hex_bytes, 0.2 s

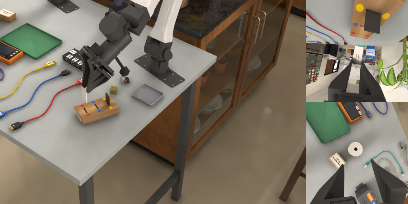R -569 985 1681, -4 90 -44, -78 -30 -55, 75. L -147 995 1173, -67 55 -49, 56 -5 -82, 24. Camera 1912, 3 66 75, 100 -5 0

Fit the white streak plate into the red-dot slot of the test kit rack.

8008008008008008000008457B37F68047AC95EBEE
